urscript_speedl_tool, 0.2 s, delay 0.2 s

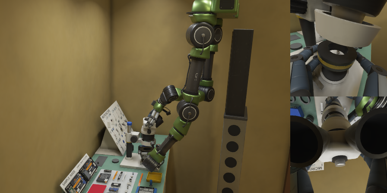R 31 539 1572, -53 84 -9, 8 -6 -100, 97, tips 0 -57 145, 12 57 147, -12 57 146. L 38 729 1567, -34 22 92, 93 -10 37, 74, tips 0 47 145, 12 -54 146, -12 -35 147. Base. Camera 1591, 1 23 97, 100 -3 0

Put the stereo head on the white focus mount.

speedl(in_tool([0.006, 0.001, 0.011, 0.00, 0.02, 0.00]), a=5) # right
rq_move(88) # right
set_thumb([0.000, 0.000, 0.000]) # right
set_index([0.000, 0.000, 0.000]) # right
set_middle([0.000, 0.000, 0.000]) # right
speedl(in_tool([0.000, 0.000, 0.000, 0.00, 0.00, 0.00]), a=5) # left
rq_move(135) # left
set_thumb([0.000, 0.000, 0.000]) # left
set_index([0.000, 0.000, 0.000]) # left
set_middle([0.000, 0.000, 0.000]) # left
set_base([0.000, 0.000, 0.00])
